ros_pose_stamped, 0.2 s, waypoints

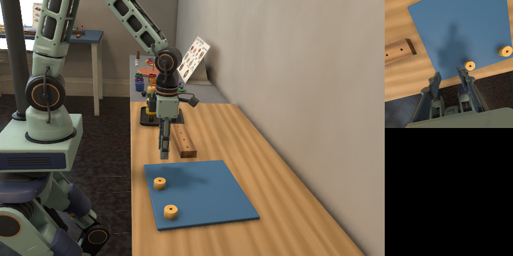R 380 -90 107, 0 1 -100, 0 -100 -1, 50. Base. Camera 278 -940 578, 20 89 -42, 98 -17 9
pose: {position: {x: 0.3799, y: -0.0901, z: 0.1067}, orientation: {x: -1.000, y: 0.001, z: 0.000, w: 0.003}}
gripper: {position: 0.0502}
base: {forward: 0.0000, left: 0.0000, turn_left: 0.000}

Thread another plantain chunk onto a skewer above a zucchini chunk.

pose: {position: {x: 0.3712, y: -0.1404, z: 0.0897}, orientation: {x: -1.000, y: 0.001, z: 0.001, w: -0.002}}
base: {forward: 0.0000, left: -0.0001, turn_left: 0.000}
